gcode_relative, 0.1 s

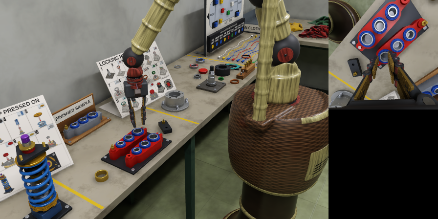R 416 402 112, 0 1 -100, 45 89 1, 26. Base. Camera -576 1043 799, 69 -54 -48, -64 -77 -5

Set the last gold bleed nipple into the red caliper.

G91 G1 X2.6 Y-19.2 Z-0.8 A0.0 B0.0 C4.1 S26.5
